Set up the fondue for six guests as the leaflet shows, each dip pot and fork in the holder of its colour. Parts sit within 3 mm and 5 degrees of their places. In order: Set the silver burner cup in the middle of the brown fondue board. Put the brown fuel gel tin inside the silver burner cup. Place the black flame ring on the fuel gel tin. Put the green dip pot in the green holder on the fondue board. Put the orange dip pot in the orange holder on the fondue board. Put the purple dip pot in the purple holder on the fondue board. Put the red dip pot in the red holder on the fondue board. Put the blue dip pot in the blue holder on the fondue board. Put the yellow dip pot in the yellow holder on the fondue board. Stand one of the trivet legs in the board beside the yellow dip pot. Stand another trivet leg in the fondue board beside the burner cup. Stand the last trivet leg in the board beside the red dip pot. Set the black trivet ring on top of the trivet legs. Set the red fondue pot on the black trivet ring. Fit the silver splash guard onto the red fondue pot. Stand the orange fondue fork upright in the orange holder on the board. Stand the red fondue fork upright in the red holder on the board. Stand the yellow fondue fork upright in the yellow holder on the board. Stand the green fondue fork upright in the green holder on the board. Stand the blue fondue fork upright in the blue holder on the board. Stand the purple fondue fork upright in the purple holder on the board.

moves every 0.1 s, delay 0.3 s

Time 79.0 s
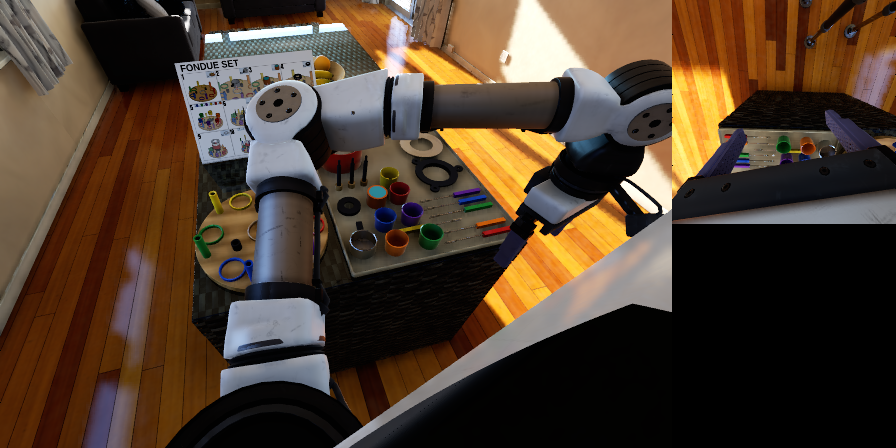C549 R574598322500600500413500450110e486553333

hold
R500497500
R500490500e500491500
R500482500e500482500
R500477499e500477500
R500475500e500476500
R500476500e500477500
R500481500e500479500
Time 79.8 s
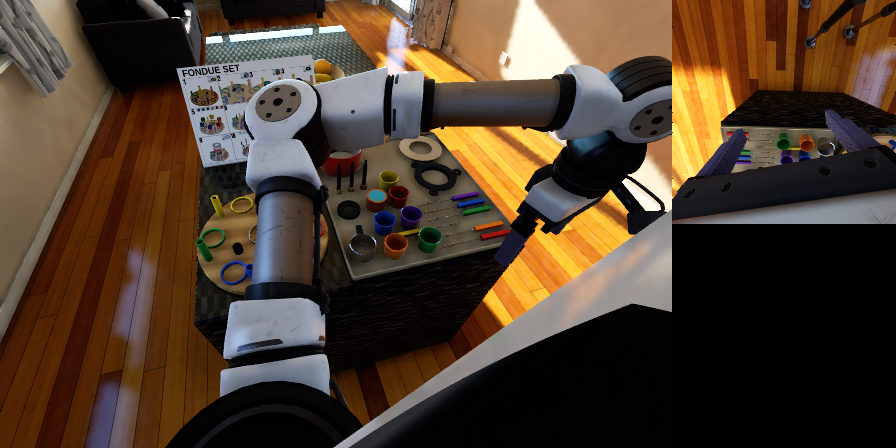C549 R574597322500600500413500450110e486552332

R500488500e500485501
hold
R500500500
hold
hold
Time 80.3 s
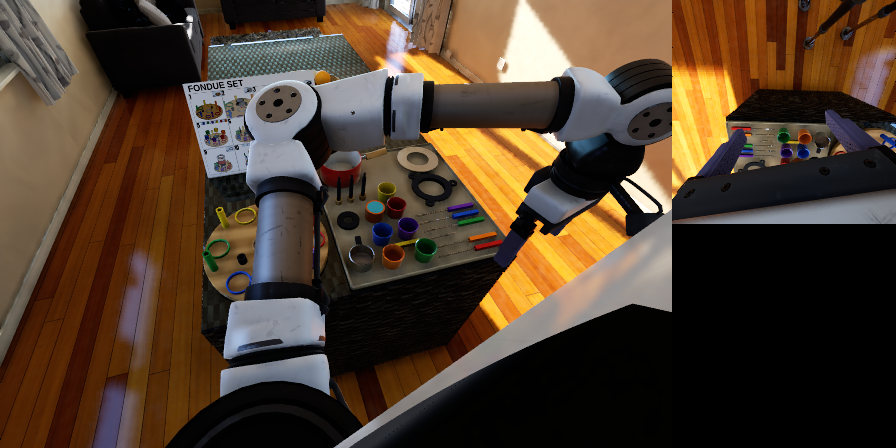C549 R574598322500600500413500450110e486553333

hold
R495506504499499499500
R488513509497498498500
R481521514496496498500
R476527518495495497464
R472532521494495496500
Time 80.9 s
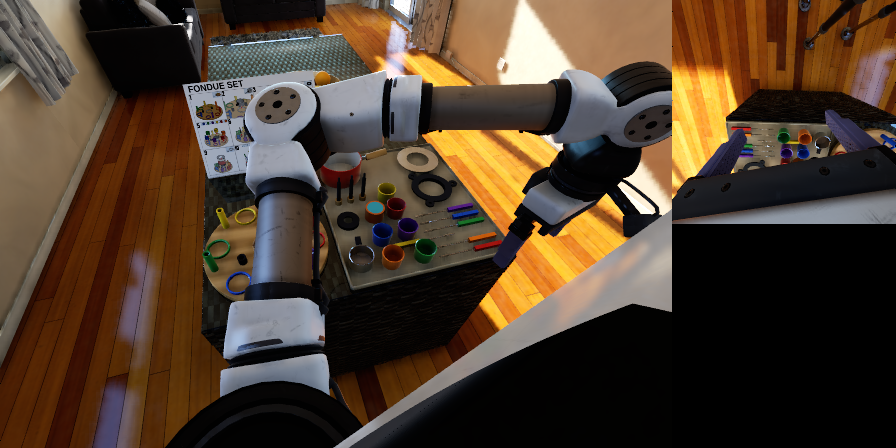C549 R573599322500600499414500450110e484554333

R469535524493494495500
R468536525493494495500
R468536524493494495500
R468535524494493495500
R468535525494493495500
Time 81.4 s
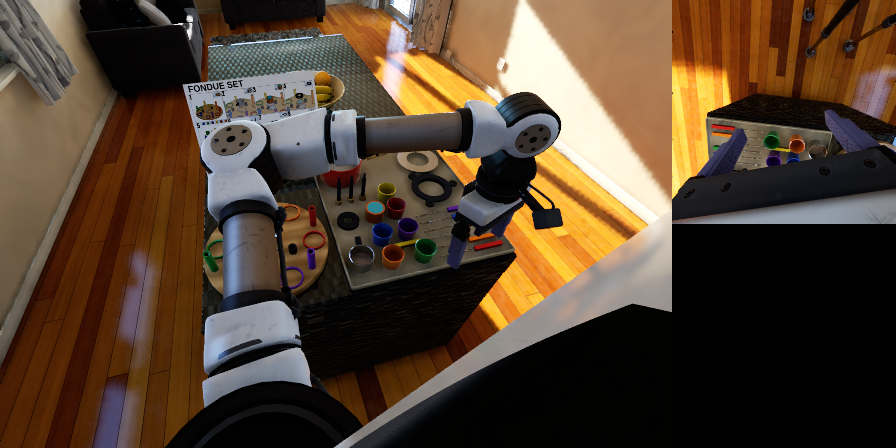C549 R560614332507599489418500442102e466567332

R468536525494494495500
R468536525494494495500
R468535525494494494500
R468535525495494494500
R468535525495494494500
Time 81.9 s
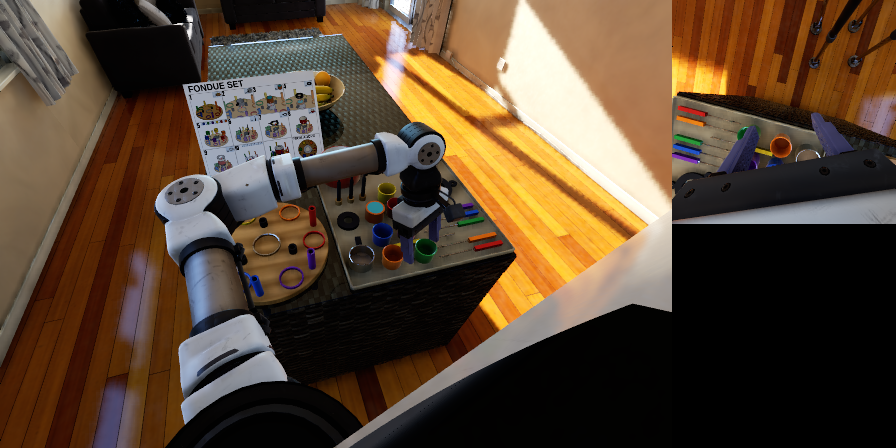C549 R543634346519596479426500433074e448584325

R469535524495494494500
R473531522495494495500
R477526518496495496500
R483518513498497497500
R489512509499498498500
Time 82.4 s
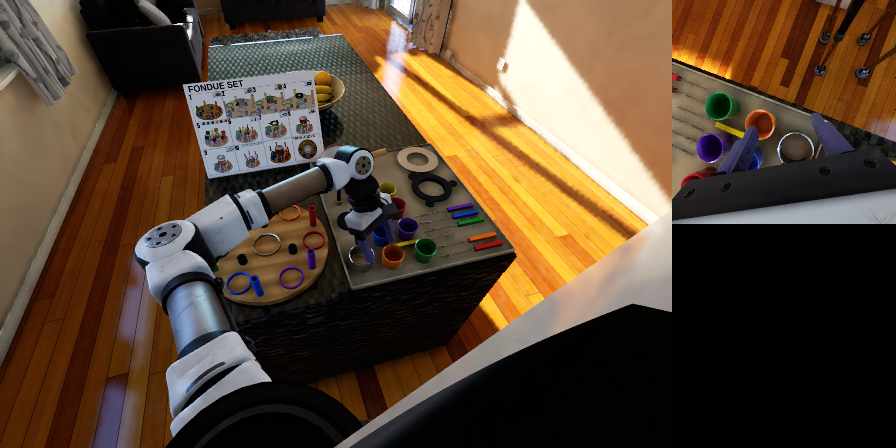C549 R527651358531591472433500426074e438599317

R495506505
hold
hold
hold
R500502499
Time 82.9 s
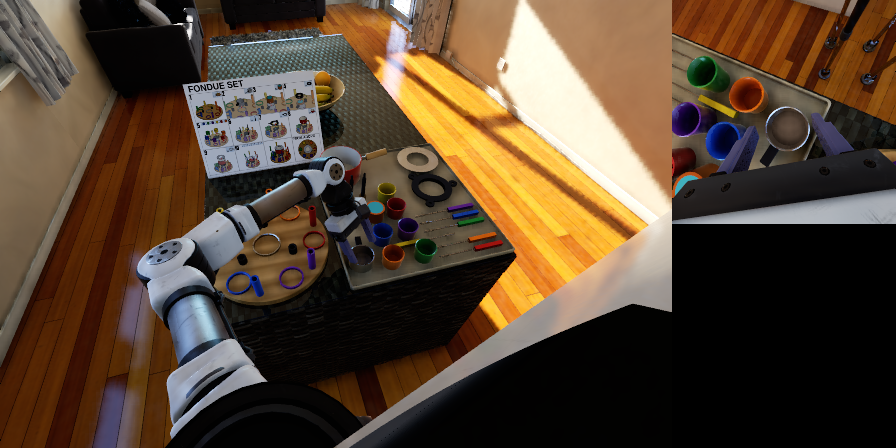C549 R517663366539587469438500421074e437604314

R500504498
R501506498
R501508499
R500511500
R500513500
R500513500
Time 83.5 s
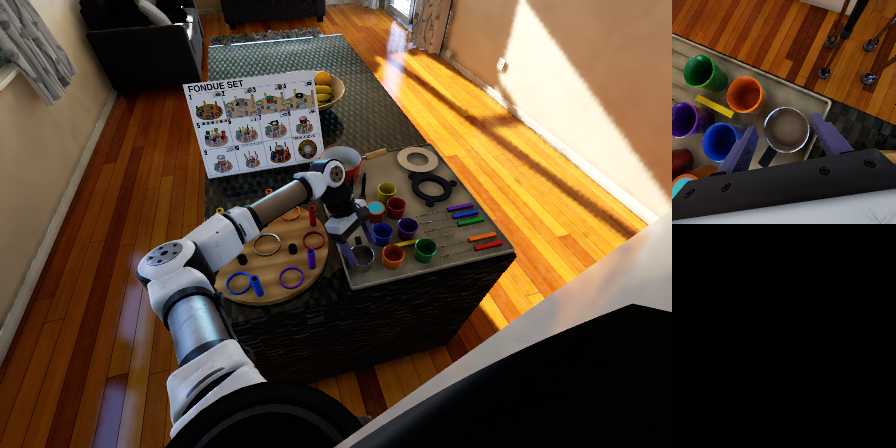C549 R517664365539587469438500421074e437605314

R500512500
R500509500
R500505500
R500502500
hold
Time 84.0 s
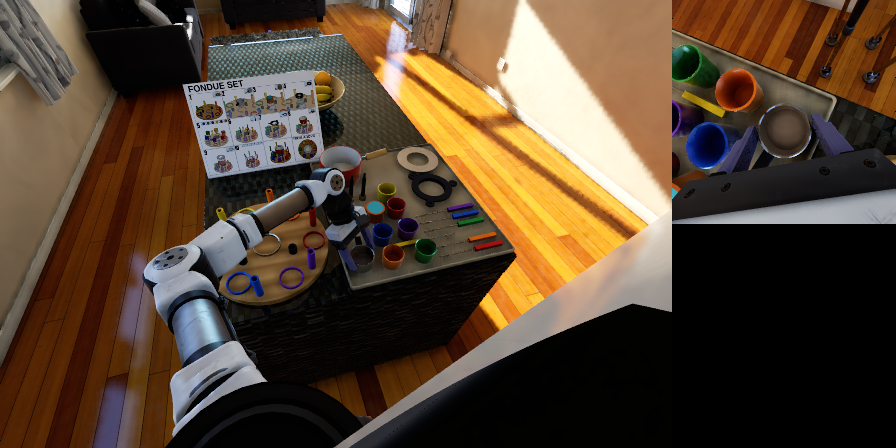C549 R518671365539587469438500421074e438608313

R500500500500500500481
hold
hold
hold
hold
hold
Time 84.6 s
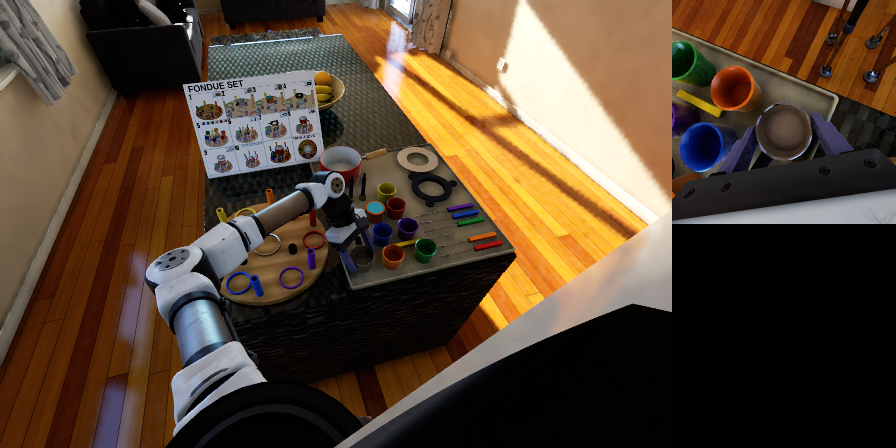C549 R518672365539587469438500421074e439609313

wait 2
R500490500500499500500
R499481500500497500500
R495475501500492500500
R492474502500487500500
R491476503500484500500
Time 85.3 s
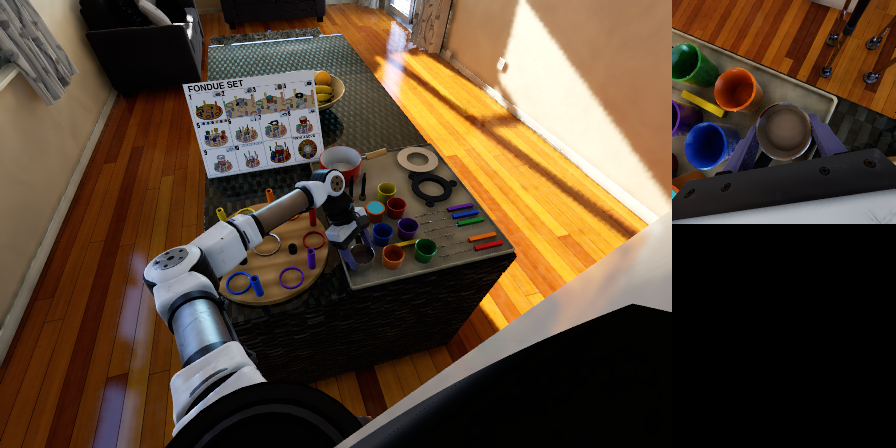C549 R518669365539587470439500421065e438608313

R490481504500482500500
R489485504500481499500
R488487504500481499500
R488488504500482500500e486500485
R488490505500482500500
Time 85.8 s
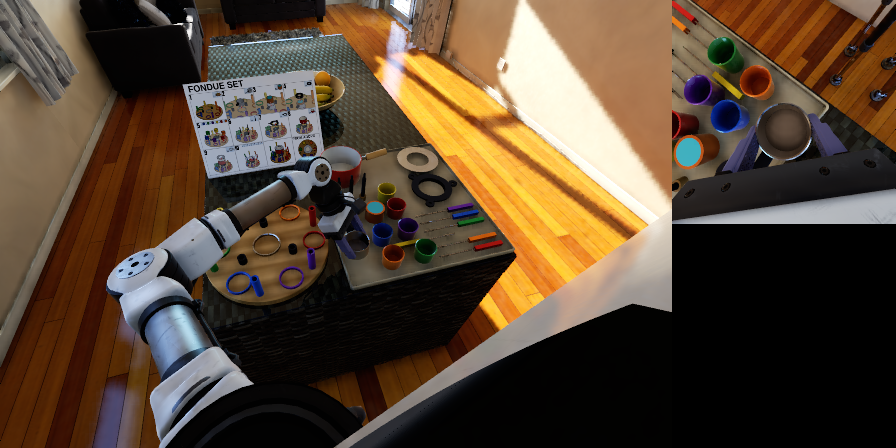C549 R513657367546587482463500407065e430603308

R488491505500481500500
R488492504500481500500
R488493503500481500500
R487493504500481500500
R487494504500481500500
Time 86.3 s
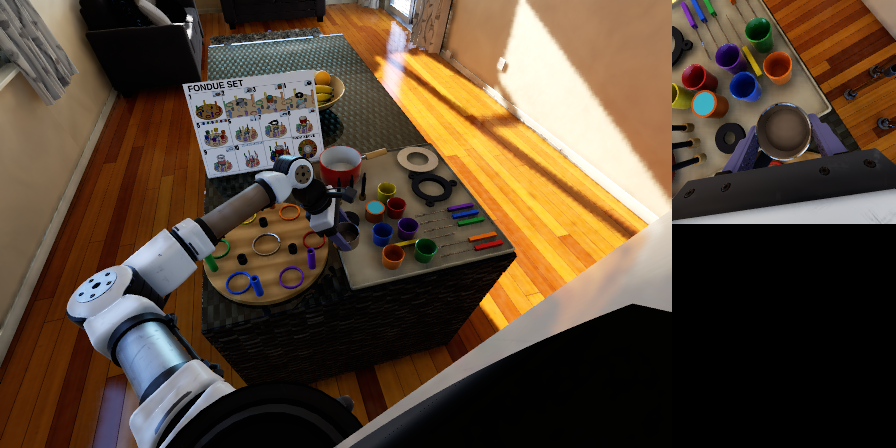C549 R506651369549587499498500400065e422602300

R487495504500482500500
R487495504500482500500
R487495504500481500500
R487495504500481500500
R487495504501481500500
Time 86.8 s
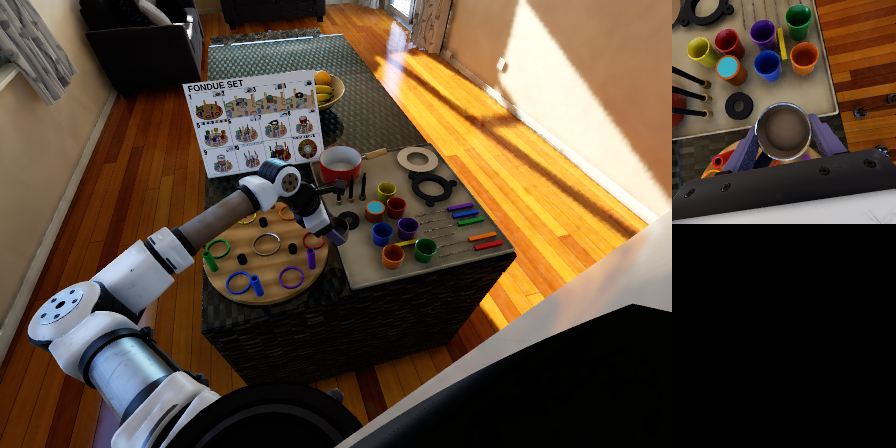C549 R499648371546587516533500406065e416600292

R486496504500481500500
R486497504500481500500e496500492
R486498503500481500500e497503492
R486498503500481500500
R486498503500481500500
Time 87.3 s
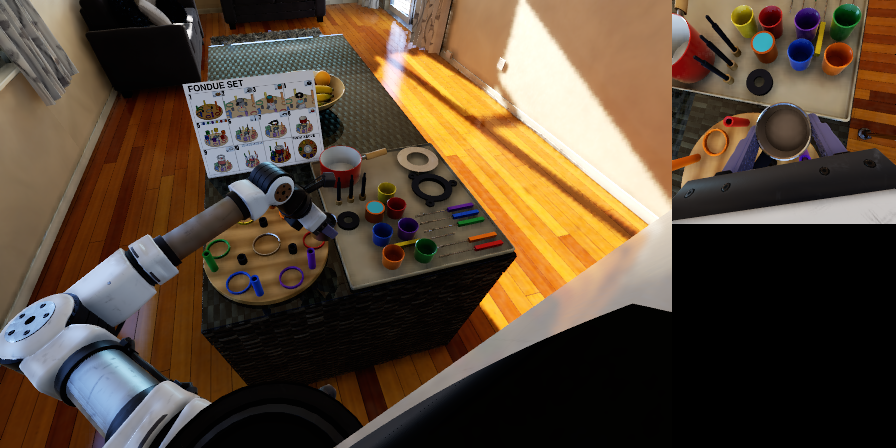C549 R492646374537587532565501424065e412598286

R486498503500481500500
R486498503500481500500
R485499503500481500500
R485499503500482500500
R486500502500482501500
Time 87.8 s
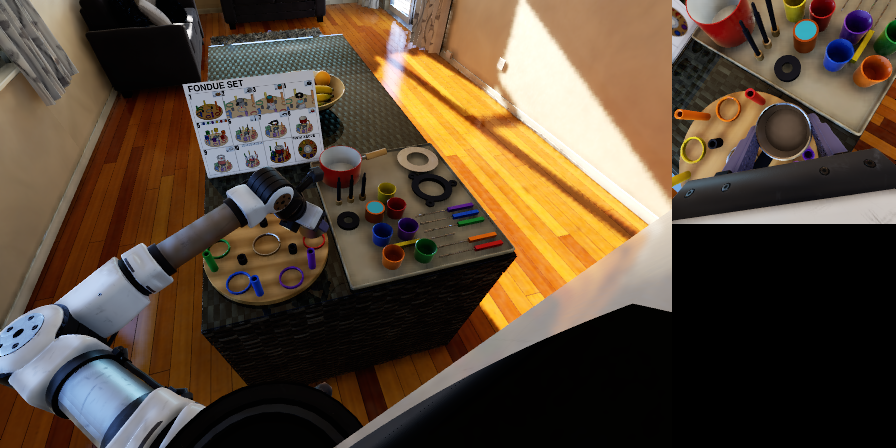C549 R484645375524587544587500451065e410598283

R486500502500481501500
R486500502500481500500
R485501502501481500500
R485501502501481500500
R486501502500481500500
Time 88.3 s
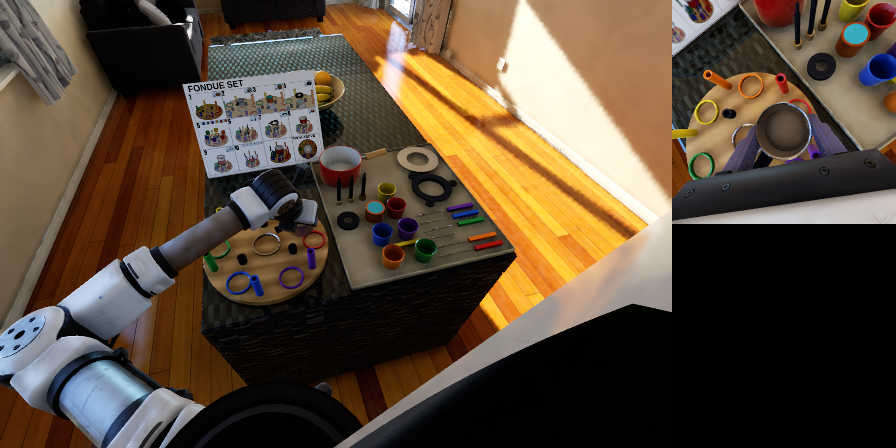C549 R476645377506587549599501485065e410599282

R486502501500481500500
R485503501500481500500
R485503501500481500500
R485504501500481500500
R486505501500481501500
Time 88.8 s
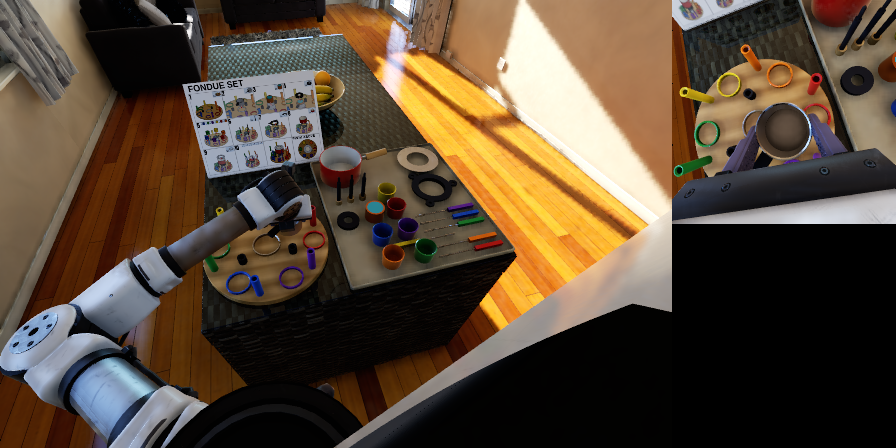C549 R468646378489586549598501521065e412601284

R486505501500481501500
R486506500500481500500
R486508500500481500500
R486509500500482500500
R486512500500482500500e506503508
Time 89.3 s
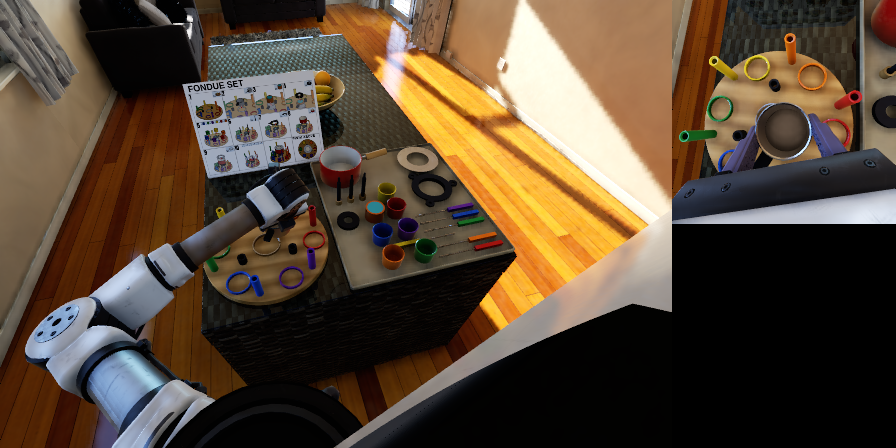C549 R460648378472586542584501554065e415604288

R487515500500482500500e504496509
R489518500500483500500e504496509
R490521500500486500500e504497508
R494520500500492500500e502495506
R497516500500496500500e501497503
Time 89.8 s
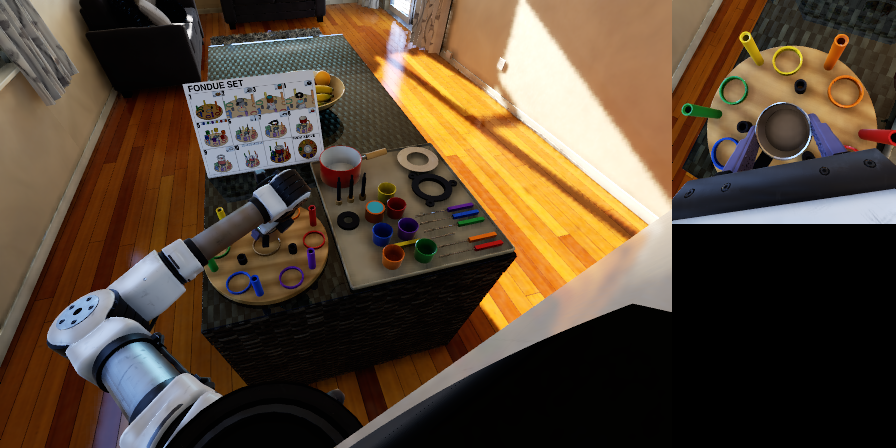C549 R453655378459586530560501580065e418606292

R499509500
hold
hold
hold
R499501500
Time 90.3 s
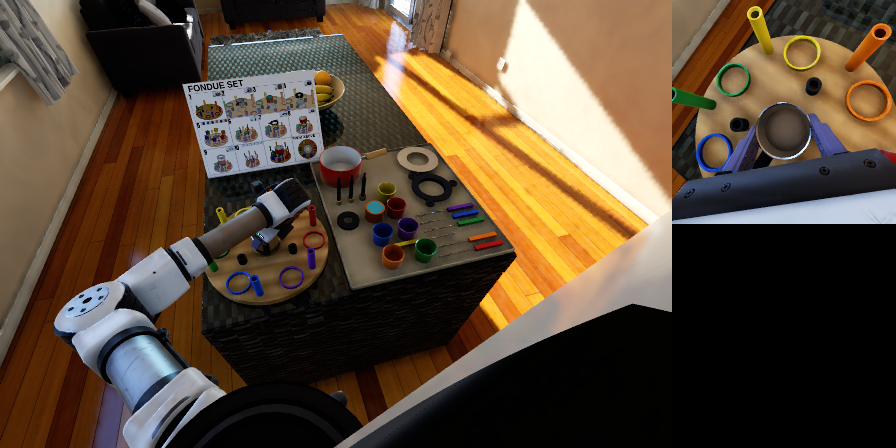C549 R451663378456586525551501586065e419604294

R498503501
R499505501
R500507500500501500500
R500508500
R500508500
R500506500
R500504500
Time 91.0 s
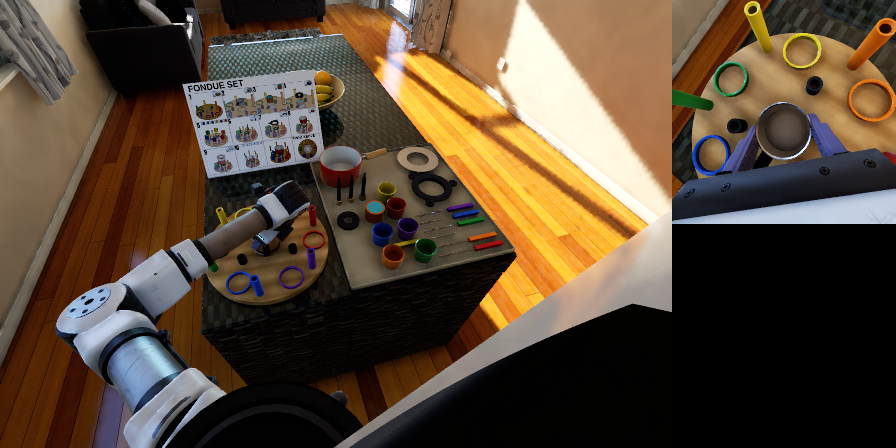C549 R450665379456586525551501586065e419605294

hold
hold
R500501500500500500511
hold
hold
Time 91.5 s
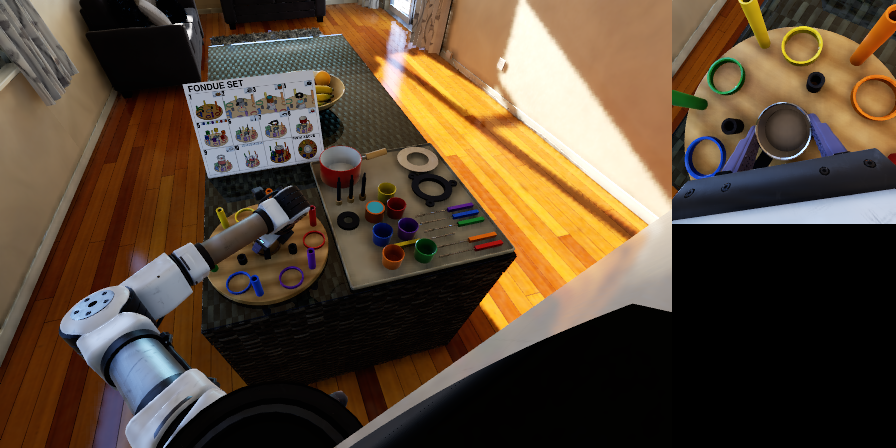C549 R450668379457586525551501586065e419607294

hold
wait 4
R500490500
R501480500
R504469501499500499500
R512464504499500498500
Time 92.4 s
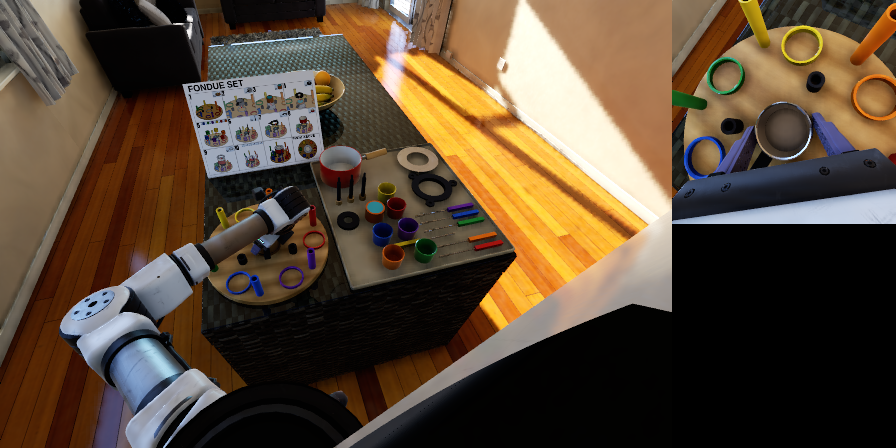C549 R450668379457586525551501586076e419607294

R526467509498500496500
R540474515496500494494
R548483518495500492500
R551491519495500491500
R552498520495500491500
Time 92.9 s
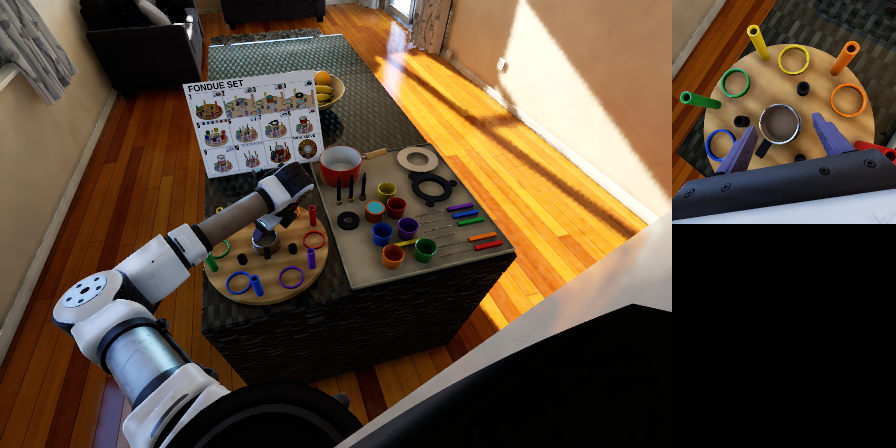C549 R456653381459588524551500586076e420601298

R553502520495500491500
R553505520495500491500
R552507519495500491500
R552509519496500491500
R552511519496500492500
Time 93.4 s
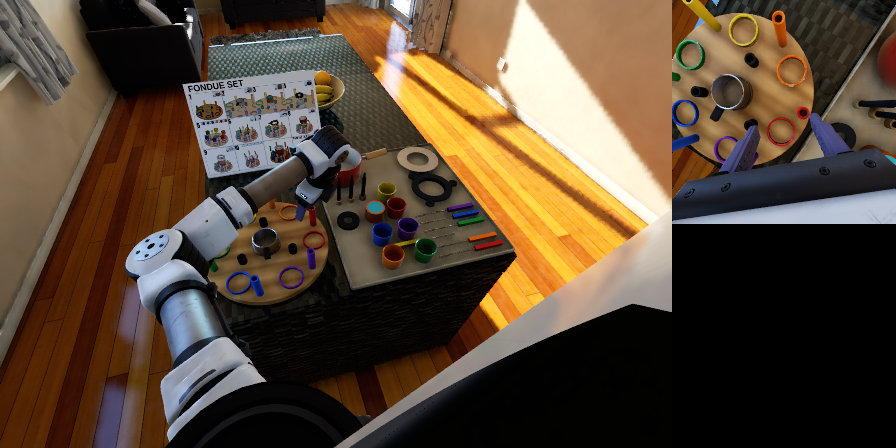C549 R483648391474595514551501586070e438600316

R551513520496500492500
R549515519496500491500
R543516516497500492500
R535515513497500494500
R524514509498500496500
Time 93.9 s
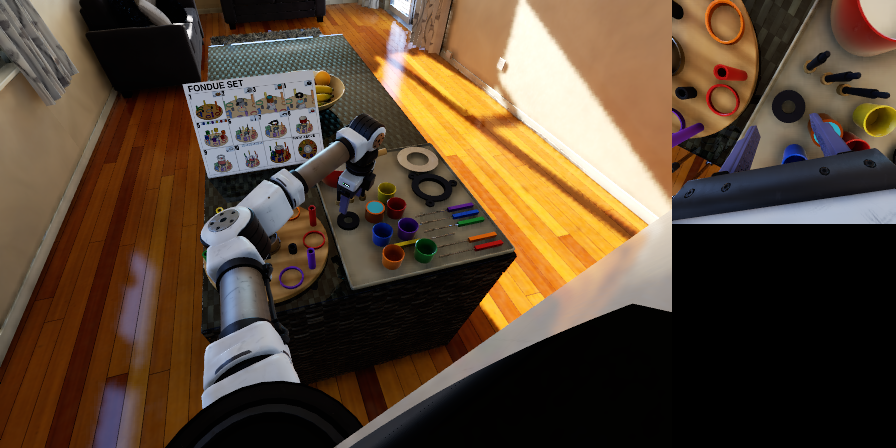C549 R512654401489599505551501586070e461600328

R514511506
R505507503500500499500
hold
hold
R500500500
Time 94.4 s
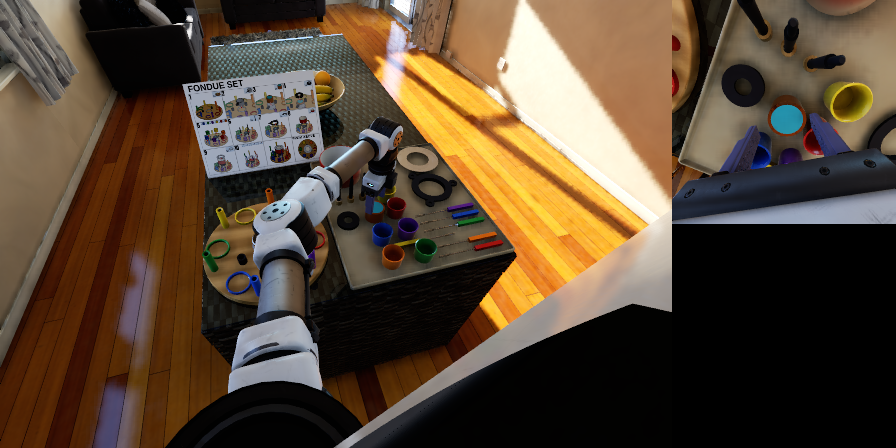C549 R529662407499600500551501586070e479601332

hold
R500502501
R500504501
R500506501
R500508501
R500508500501499499500
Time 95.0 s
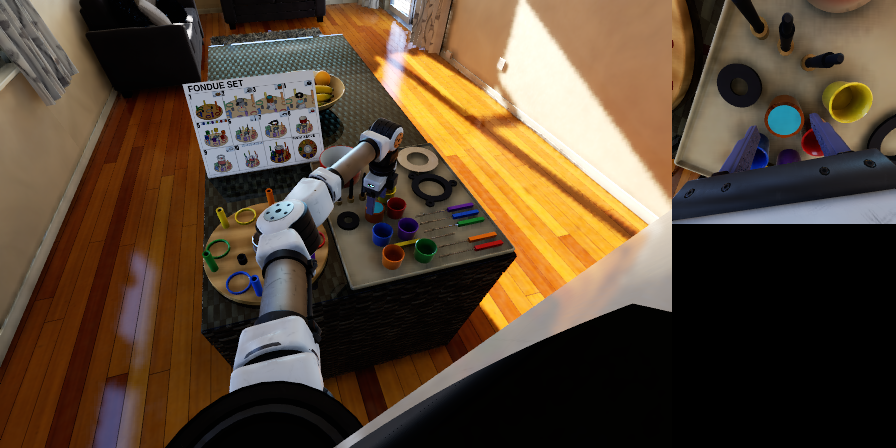C549 R529663408499600500551501586070e479601333

R500507500
R499505500500500500500
R500504500
hold
hold
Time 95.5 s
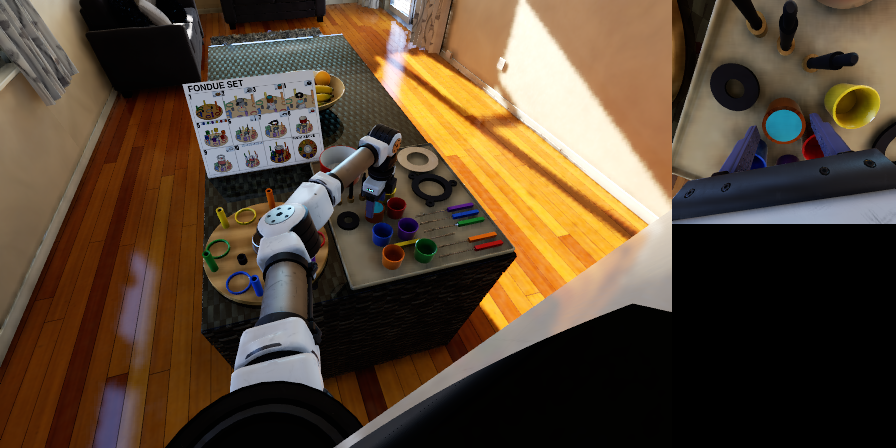C549 R529666408500600500550500586070e480603332

R500500500500500500475
hold
hold
hold
hold
hold
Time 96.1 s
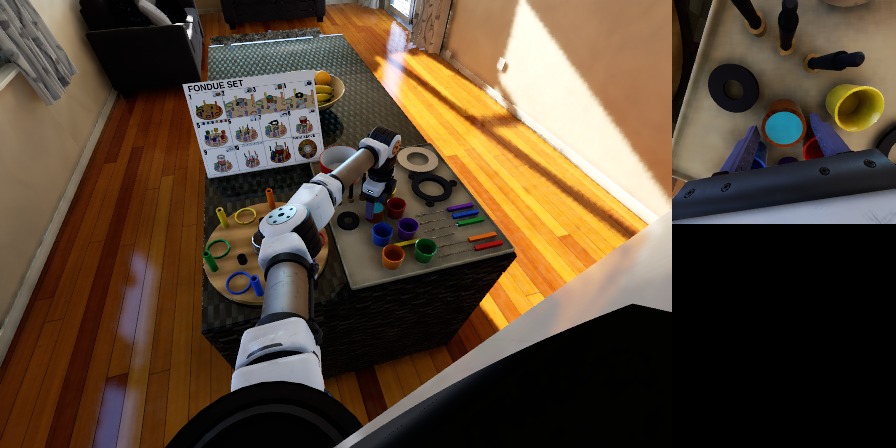C549 R529668408500600500551500586064e480603332

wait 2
R500491500
R499481500
R496470499
R491463496
R480462492e475493497
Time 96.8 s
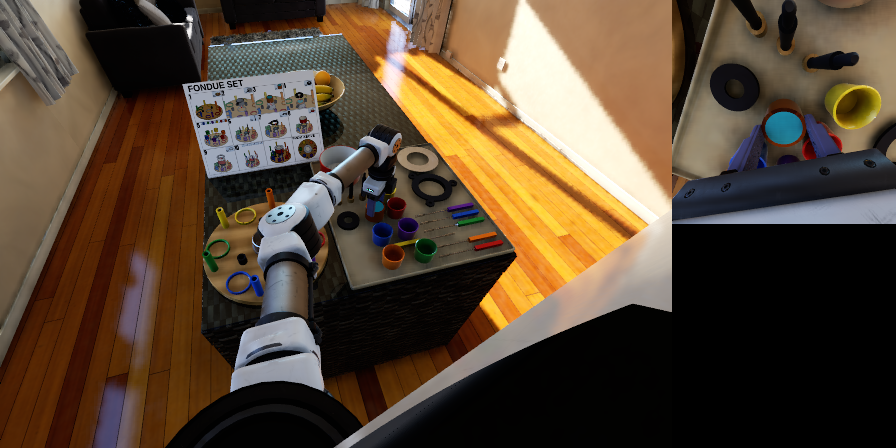C549 R529665408500600500551500586057e480603332

R469465488e466495494
R461473485
R457479483
R454485482
R453488482e458497481
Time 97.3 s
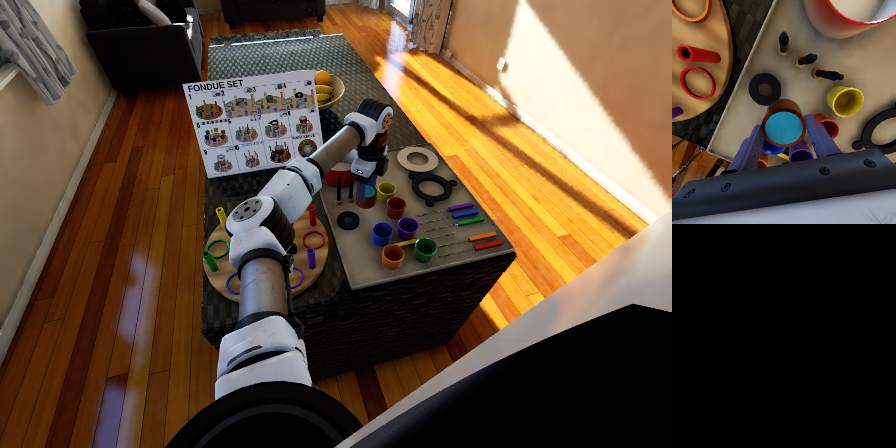C549 R518646404500600500551500586057e468598331

R452492482e458493479
R452495482e460494477
R452498481e460489475
R452500481e463489474
R452502482e468497473
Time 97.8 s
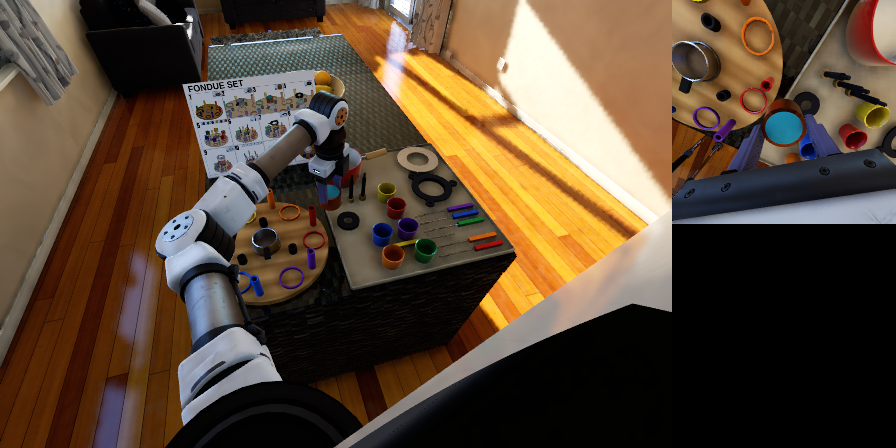C549 R493640394500600500551500586057e445596322

R453506482e472504472
R453510482e474507470
R455513482e478510471
R462516485e483510475
R471519489
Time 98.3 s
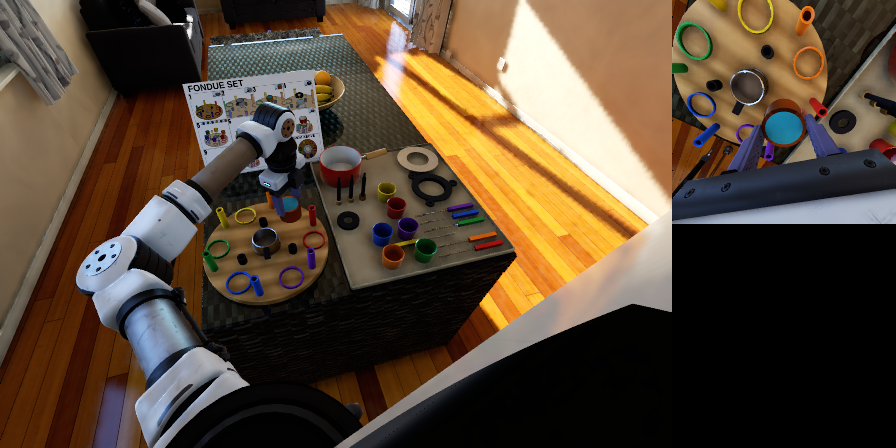C549 R467641384500600500551500586057e426594307

R483518494
R492515498
R497508499
hold
hold
